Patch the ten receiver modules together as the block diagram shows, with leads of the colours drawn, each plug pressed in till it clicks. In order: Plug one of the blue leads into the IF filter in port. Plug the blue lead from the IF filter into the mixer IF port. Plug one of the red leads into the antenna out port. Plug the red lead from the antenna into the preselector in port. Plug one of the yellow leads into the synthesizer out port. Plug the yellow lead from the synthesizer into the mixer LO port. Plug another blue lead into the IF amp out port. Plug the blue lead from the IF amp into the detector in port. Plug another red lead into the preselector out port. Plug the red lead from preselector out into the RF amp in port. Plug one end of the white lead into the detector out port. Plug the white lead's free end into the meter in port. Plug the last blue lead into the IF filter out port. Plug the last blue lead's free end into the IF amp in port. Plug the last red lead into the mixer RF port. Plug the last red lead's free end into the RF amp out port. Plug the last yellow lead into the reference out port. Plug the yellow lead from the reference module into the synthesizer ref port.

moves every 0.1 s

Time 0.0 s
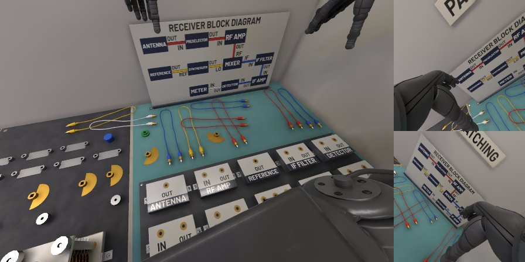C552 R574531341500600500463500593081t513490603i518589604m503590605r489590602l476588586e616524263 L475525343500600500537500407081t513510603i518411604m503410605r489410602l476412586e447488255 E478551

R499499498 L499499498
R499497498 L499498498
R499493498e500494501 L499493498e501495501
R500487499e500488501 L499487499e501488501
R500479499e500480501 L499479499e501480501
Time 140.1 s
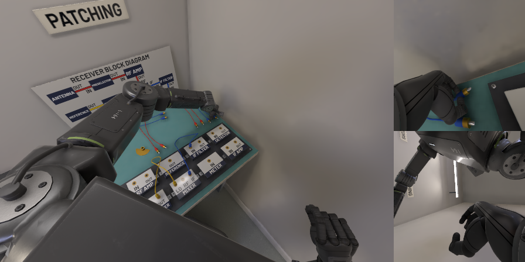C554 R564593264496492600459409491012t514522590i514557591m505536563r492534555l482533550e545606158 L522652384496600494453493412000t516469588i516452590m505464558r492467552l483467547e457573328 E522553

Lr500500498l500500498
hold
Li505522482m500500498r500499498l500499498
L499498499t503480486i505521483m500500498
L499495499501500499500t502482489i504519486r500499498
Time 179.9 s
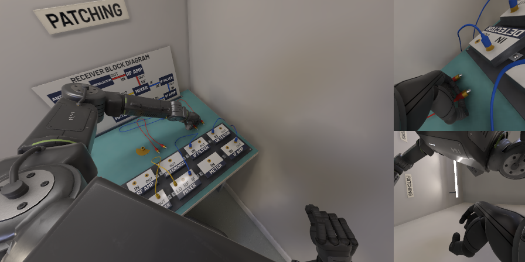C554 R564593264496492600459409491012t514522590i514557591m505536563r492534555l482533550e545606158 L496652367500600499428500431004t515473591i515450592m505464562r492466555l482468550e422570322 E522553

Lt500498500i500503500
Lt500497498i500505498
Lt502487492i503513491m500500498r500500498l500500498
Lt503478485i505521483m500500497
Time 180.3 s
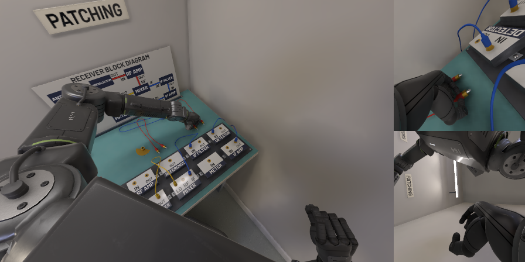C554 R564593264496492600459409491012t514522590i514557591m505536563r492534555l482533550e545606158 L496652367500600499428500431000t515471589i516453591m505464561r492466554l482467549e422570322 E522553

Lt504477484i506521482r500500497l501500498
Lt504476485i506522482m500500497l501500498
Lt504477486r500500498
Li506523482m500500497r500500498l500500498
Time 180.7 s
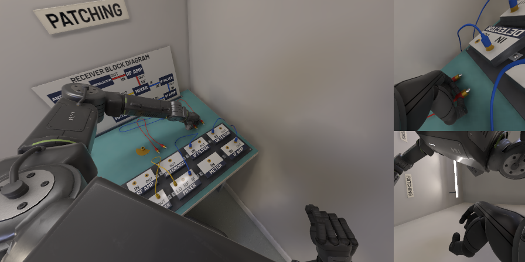C554 R564593264496492600459409491012t514522590i514557591m505536563r492534555l482533550e545606158 L496652367500600499428500431000t515470589i515453591m505464557r492467551l483467546e422570322 E522553

Lt504478485i506523481r500500498l500500498
Lm500500497r500500498
hold
L500497499t503481488i505521484m500500498r500499498l500499498
L500492499t502483490i504519486m500499498
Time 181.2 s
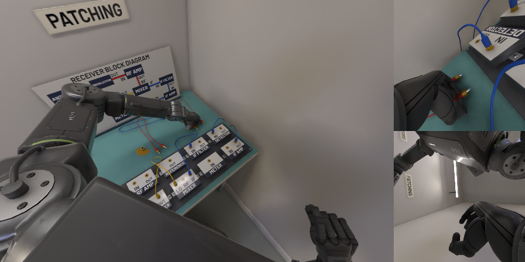C554 R564593264496492600459409491012t514522590i514557591m505536563r492534555l482533550e545606158 L496652367500600499428500431000t515470589i515453591m505464554r492467549l482467545e422570322 E522553

L501483499t502485492i504517488
L502472498501501500500t502486493i503517489m500499499r499499499l500499499
L504457496505501498500t502487493i503516489
L508442494511502494500i503515490
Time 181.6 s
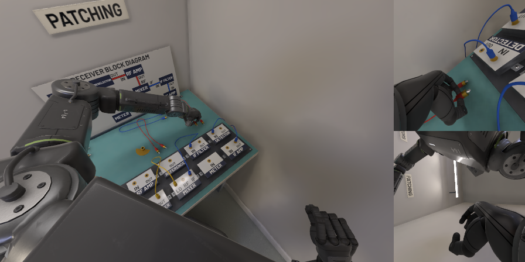C554 R564593264496492600459409491012t514522590i514557591m505536563r492534555l482533550e545606158 L497642367501600502427503431000t514470589i516453592m505462553r491465548l482466543e419567321 E522553

L513428491519502490500t503487494r500499499l500499500
L517418488527502485500t502488494
L521410487527503485500i503514490r500499499e476491486
L524405488518504488500i503514491e486479494
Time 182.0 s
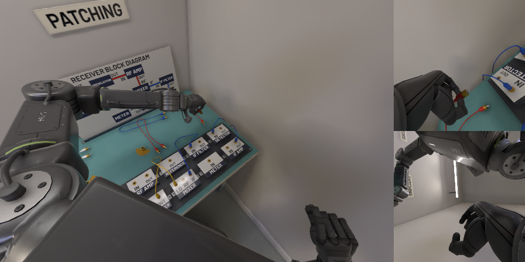C554 R564593264496492600459409491012t514522590i514557591m505536563r492534555l482533550e545606158 L502619365514596525428527436001t515471589i516453591m505462553r492464547l482465543e410564317 E522553

L524403490508506492500t502488494e495465501
L523403492501507494500
L520402494498508494500
L516402496497509493500
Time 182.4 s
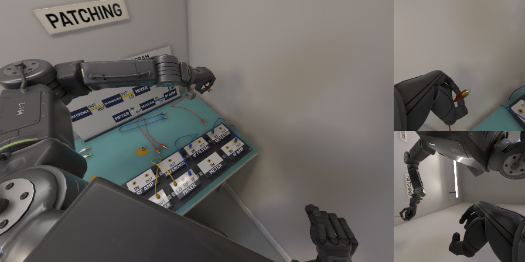C554 R564593264496492600459409491012t514522590i514557591m505536563r492534555l482533550e545606158 L510584363525592529426538444001t515471589i515453591m505462553r492464547l482465543e409552317 E522553

L512402498498509490500
L508403498502509487500e499471496
L505407498506507484500e496476494
L502412498510505481500
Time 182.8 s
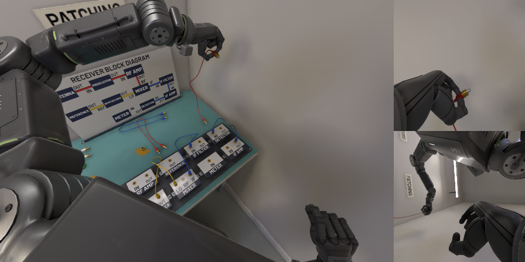C554 R564593264496492600459409491012t514522590i514557591m505536563r492534555l482533550e545606158 L514552362541587529428550452001t515471589i515453591m505462553r492464547l482465543e410542316 E522553

L500417498511503481500
L499422497512501481500
L497429499511500483500
L495438502509500485500
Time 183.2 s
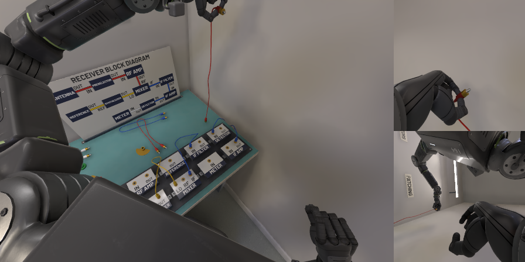C554 R564593264496492600459409491012t514522590i514557591m505536563r492534555l482533550e545606158 L514526363558572538439569461001t515471589i515453591m505462553r492464547l482465543e409538315 E522553

L491450507507500488500
L487464511505500492500e497493496
L484477515503500495500e496497496
L481488517e495500496
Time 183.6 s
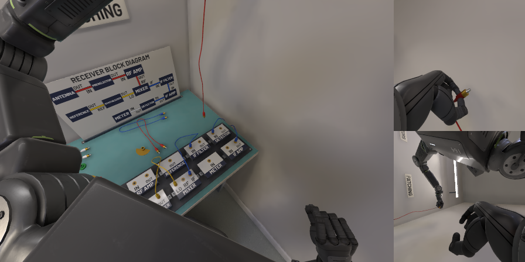C554 R564593264496492600459409491012t514522590i514557591m505536563r492534555l482533550e545606158 L511515366564565541445576465001t515471589i515453591m505462553r492464547l482465543e408536314 E522553

L480495519501500499500e495504497
L480498519
L480499519
L481500519t501488495
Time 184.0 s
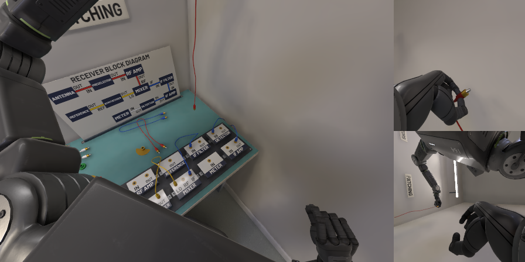C554 R564593264496492600459409491012t514522590i514557591m505536563r492534555l482533550e545606158 L503513373564564542446577465001t515471589i515453591m505462553r492464547l482465543e407538313 E522553

L481500519
L481499519
L480499519
L480499519
